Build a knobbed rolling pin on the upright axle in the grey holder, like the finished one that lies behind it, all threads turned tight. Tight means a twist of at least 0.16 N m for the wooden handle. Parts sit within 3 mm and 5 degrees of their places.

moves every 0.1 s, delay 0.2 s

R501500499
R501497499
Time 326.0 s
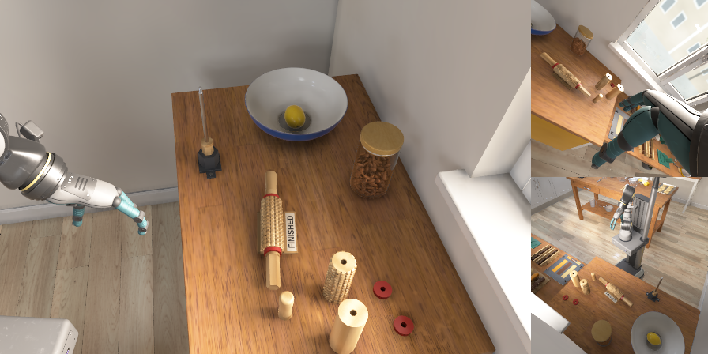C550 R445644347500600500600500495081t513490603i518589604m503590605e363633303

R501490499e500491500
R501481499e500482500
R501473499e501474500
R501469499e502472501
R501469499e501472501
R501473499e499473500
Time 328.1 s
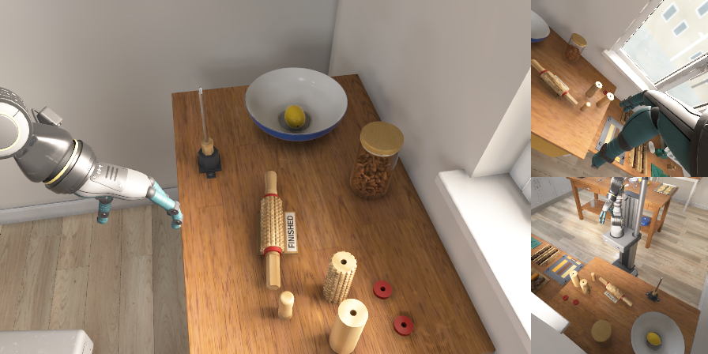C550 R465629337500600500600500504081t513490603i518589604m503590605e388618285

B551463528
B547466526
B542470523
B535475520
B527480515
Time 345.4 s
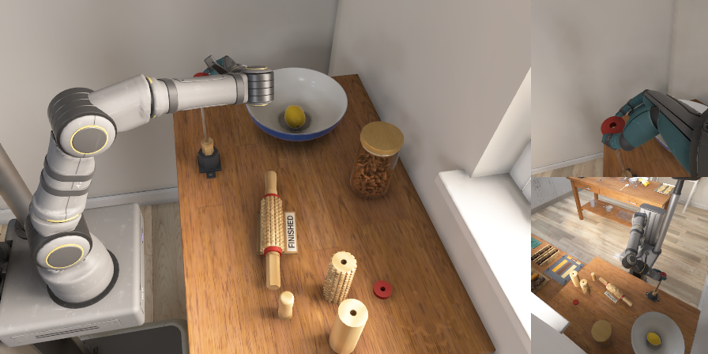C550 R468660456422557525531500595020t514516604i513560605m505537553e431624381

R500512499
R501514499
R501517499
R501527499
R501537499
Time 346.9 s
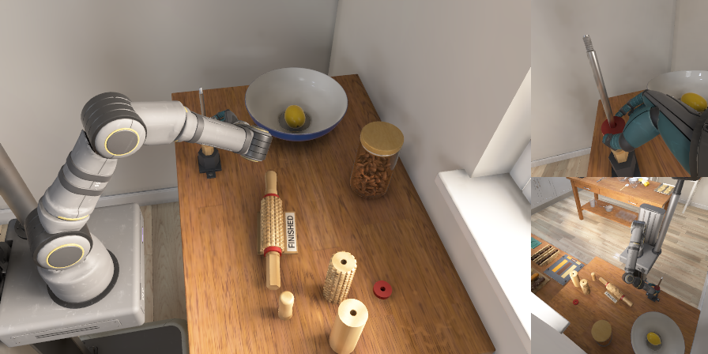C550 R467701456422557525531500595020t513516604i513560605m505537553e442632387

R501512499
hold
hold
hold
Rt501510499i501490498
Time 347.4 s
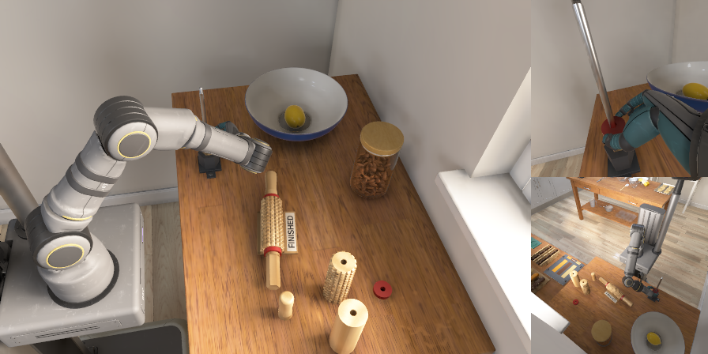C550 R468707456422557525531500595020t513516604i513560605m505537553e445635388

Rt500503500i500497500
Rt500499500i500501500
Rt500499500i500501500
Rt500498500i500502500
Rt500498500i500502500
Rt500494500i500506500m500500502
Rt500494500i500507500m500500505
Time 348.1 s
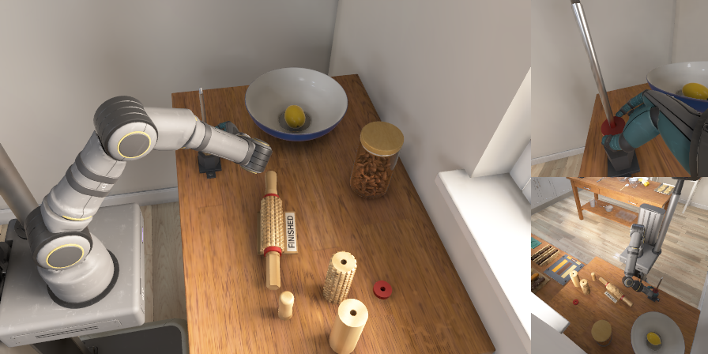C550 R468707456422557525531500595024t513513604i513563606m505537553e445634388

Rm500500506
Rt500498500m500500505
Rm500500505
hold
hold
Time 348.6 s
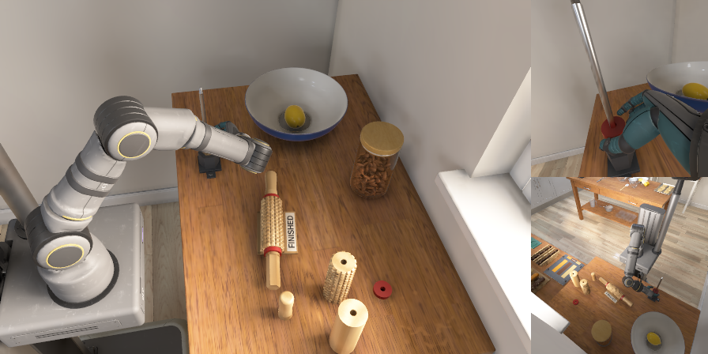C550 R468707456422557525531500595033t513508604i513570606m505537559e445634388

Rm500500502
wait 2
R508493496
R516486493
R526479488500501499500
R531476482499502497500
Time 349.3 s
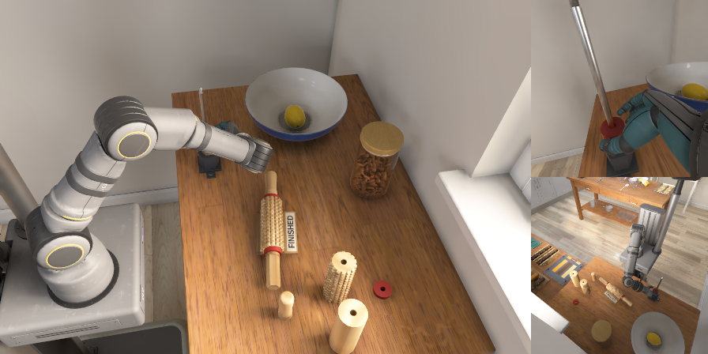C550 R470706456422557525531500595033t513508604i513570606m505537563e445634388

R535477472498505494500
R537480463497507492500
R537483456496509490500
R537485452495510488500
R536487450494512487500
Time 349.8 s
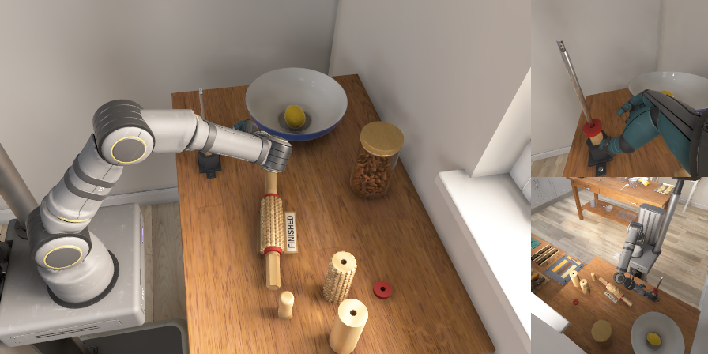C550 R484697444429564529538500593033t513508604i513570606m505537563e444632383

R535488449493512487500
R535489447492513487500
R536490446491513486500
R536491445491513486500
R536491445490513486500
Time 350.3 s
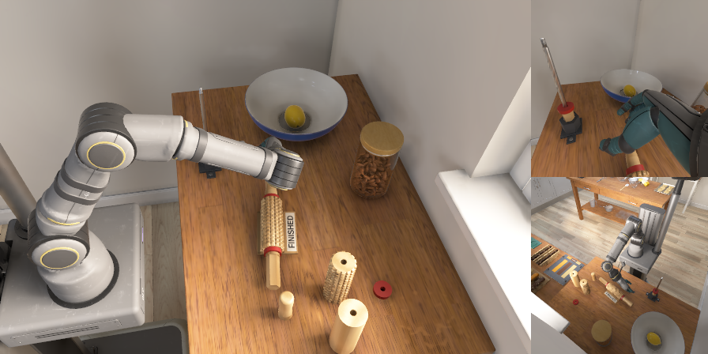C550 R500693423449579533554500584033t513508604i513570606m505537563e440628376

R536492445489513487500
R536492445489514487500
R535492445489514488500e499499496
R534493446488514488500
R534493448488513489500
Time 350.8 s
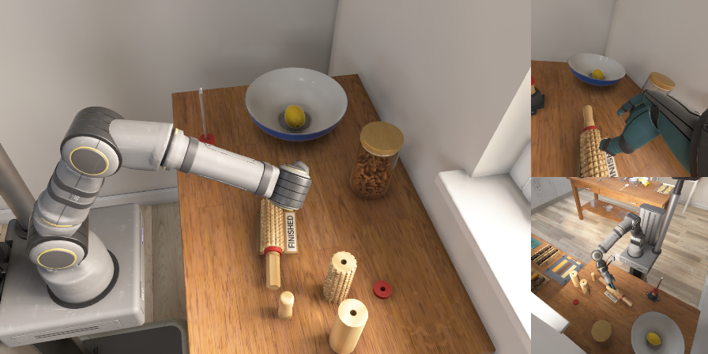C550 R516690400471592528569500572033t513508604i513570606m505537563e438626372

R533494450488513490500
R532495451488512491500
R532495452488512491500
R531497454488512491500
R529498456488511492500
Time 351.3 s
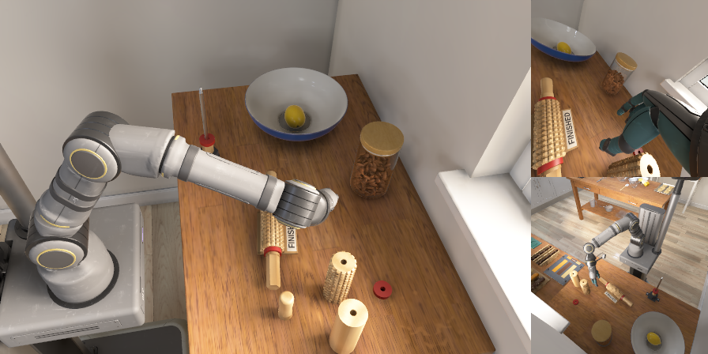C550 R530688379489598515581500558033t513508604i513570606m505537563e441628370

R526500461489510493500
R522502468491508495500
R515506478494506497500
R508509488496503498500
R503508495
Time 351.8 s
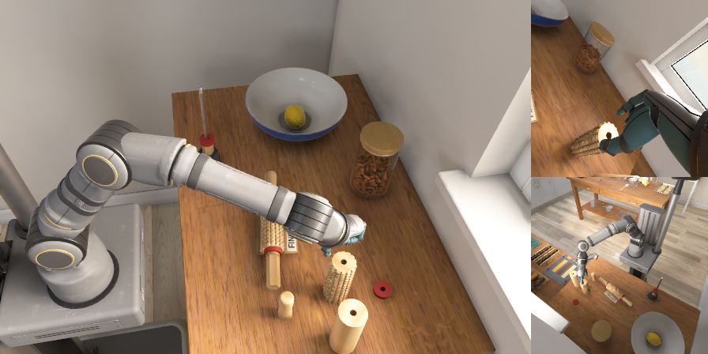C550 R541688363499600502588500547033t513508604i513570606m505537563e446631369

hold
hold
hold
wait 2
Ri500501500
R500500499t500498500i500504500m500500503
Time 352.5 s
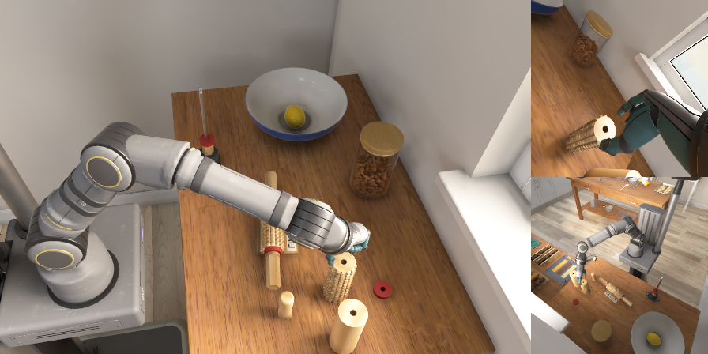C550 R542690362500600500589500546033t513508604i513570606m505537563e446631369

Rt500493501i502510501m499502518
Rt500486500i505512500m499520535
Rt500484499i505515499m499541538
Rt500488498i505510498m501550526
Rm501534509
Rm501520500
Rm501507499
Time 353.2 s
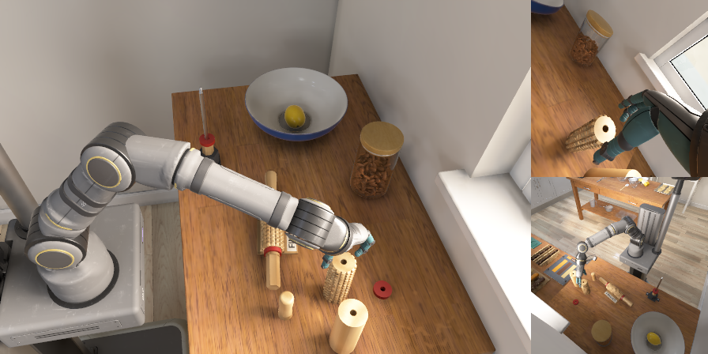C550 R542690362500600500589500546079t513491604i519588605m505578606e446631369

R500501500t500502501i500495501m500497500
R500508500t500504501i500492501
R500517500
R500523500t500505501i500495500m500495500
R501525500
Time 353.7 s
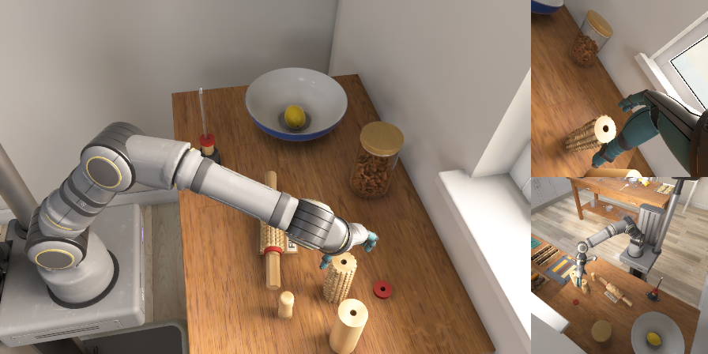C550 R542692362500600500589500546079t513492604i520583605m505584605e446631369

R500523500t500503500
R500518499500501500500t500503500
R500511499
hold
Rt500502500i500498500m500498500
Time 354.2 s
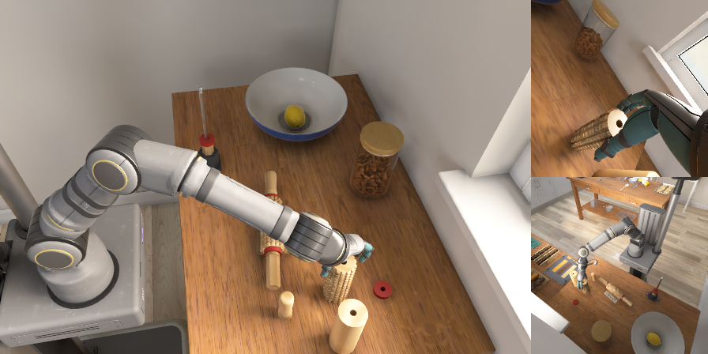C550 R542701362500600500589500545069t513498605i520579605m505580605e448633369

Rt500501500i501500500m501500500
Rm501500500
Rm500501500
Rt500504500i500495500m500495500
hold
Rt500504500
Rt500504500i500495500m500495500
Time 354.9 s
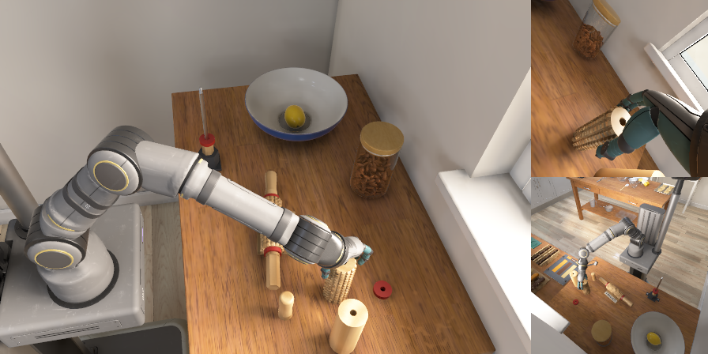C550 R542702362500600500589500545062t513502605i520575605m506576605e448633369

R500500500t500504500i500495500m500495500
Rt500504500i500495500m500495500
Rt500504500i500495500m500495500
Rt500504500i500495500m500495500
Rt500500499i500499500m500495500
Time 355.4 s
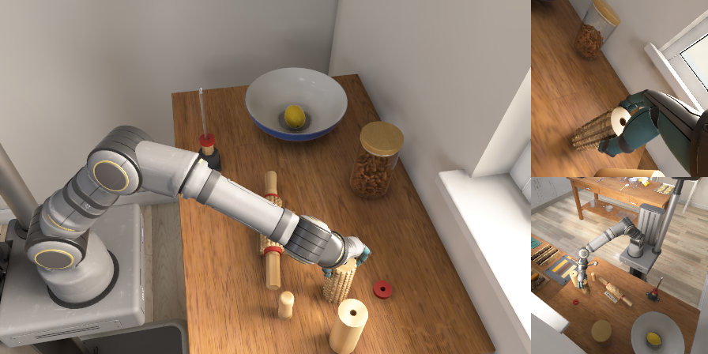C550 R542702362500600500589500545050t513507605i520569605m506569605e448633369

Rt500506500i500498500m500498500
Rt500514499i499494500m500495499
Rt501521498i499491499m499493498
Rm499491498
Rt501520497i499489498m500489497
hold
Rt501520497
hold
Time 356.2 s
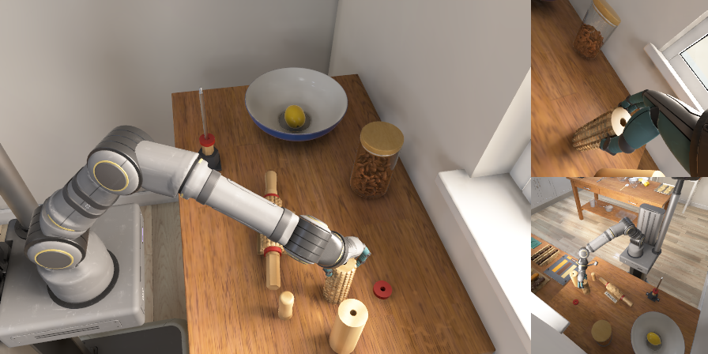C550 R542702362500600500589500545046t513509605i520567605m505568605e448633369

hold
R500490500
R499481501
R494473507
R488470515
R480468525
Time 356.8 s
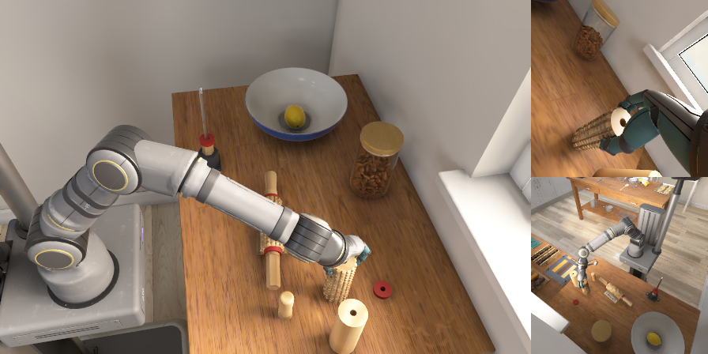C550 R542698362500600500589500545046t513508605i520567605m506567605e446632369

R474465532
R470463537
R468463540
R467463541
R466464542
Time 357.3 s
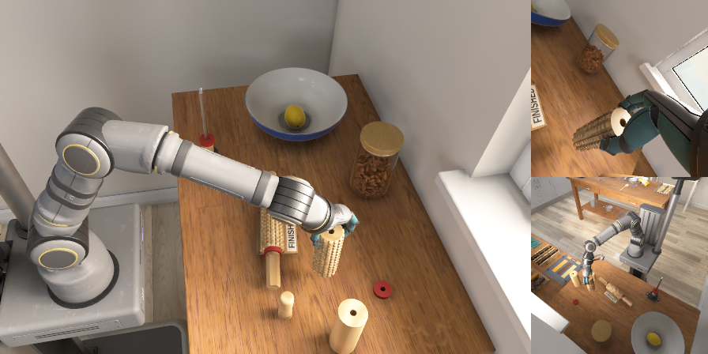C550 R533684374500600499589500545046t513508605i520567605m506567605e432623372

R465464543
R464464544
R464463545
R464463546
R464463546
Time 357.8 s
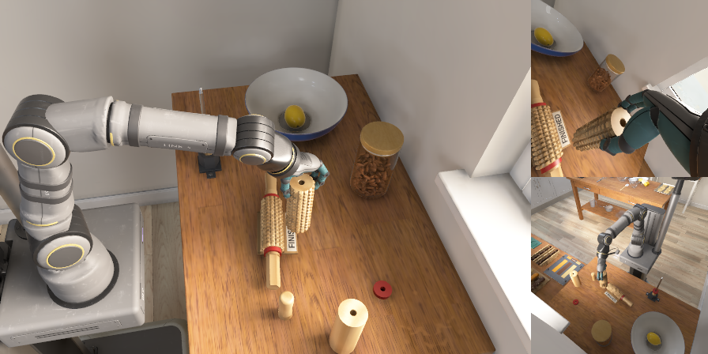C550 R518670392500600499589500545046t513508605i520567605m506567605e416619369

R463464546
R463464546
R463464546
R463464546
R463465546
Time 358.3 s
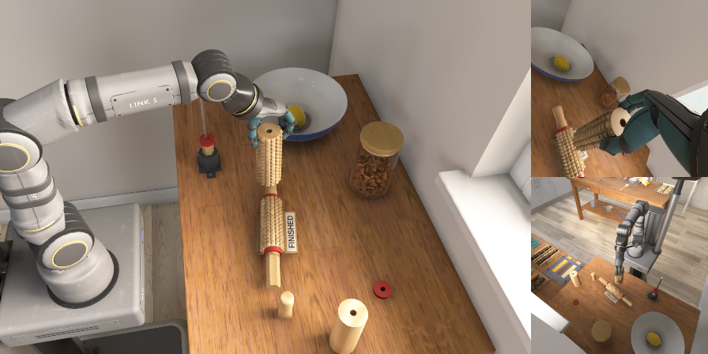C550 R502655411500600499589500545046t513508605i520567605m506567605e408618366

R463465547
R463466547
R462468548501499500500
R462470548
R461473549
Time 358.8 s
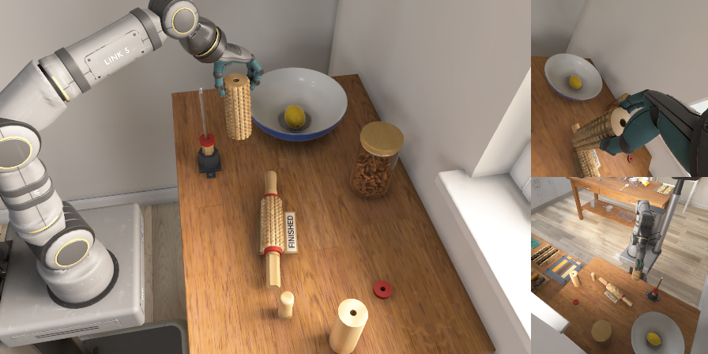C550 R486640431500600499589500545046t513508605i520567605m506567605e408618368

R462478548
R466484543
R471491536
R480498524
R489504514
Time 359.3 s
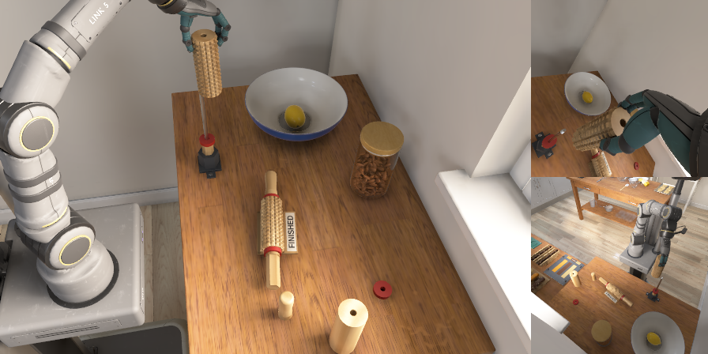C550 R470631451501600500589500546046t513508605i520567605m506567605e412619377

R495505506
R499503501
hold
hold
hold
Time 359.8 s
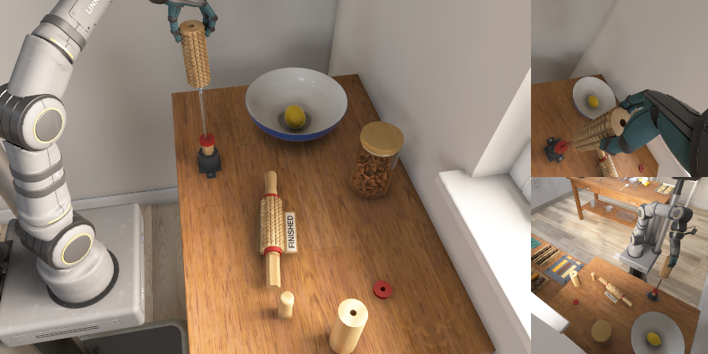C550 R466632457500600500589500546046t513508605i520567605m506567605e412619378

hold
Rt502521497m499490498
hold
hold
R501504499
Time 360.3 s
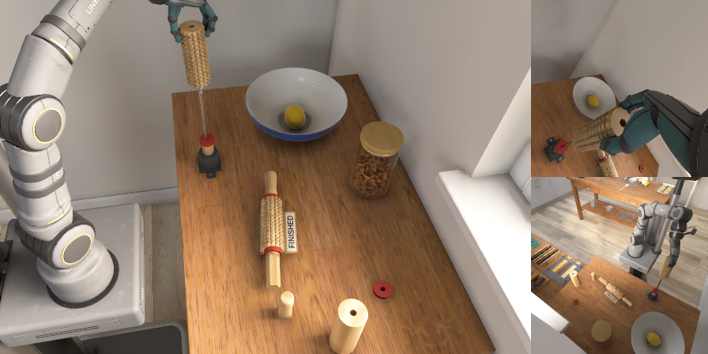C550 R466632456500600500589500546046t513508605i520567605m505567605e412619378

R501509499
R501512499
R501511499
R501511499
R501513499
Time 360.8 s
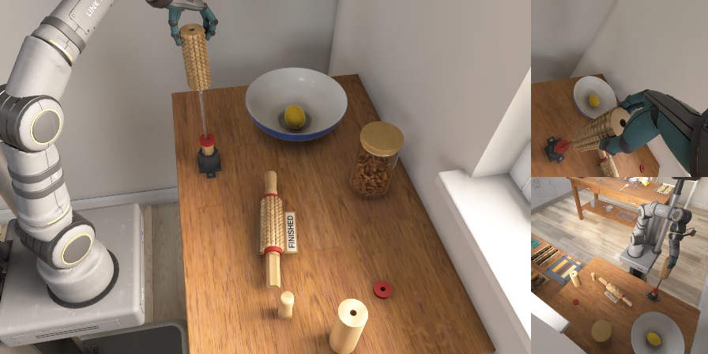C550 R466635457500600500589500546046t513508605i520567605m505567605e412619377

R501520499
R501529499
R501539499
R501546499
R501549498
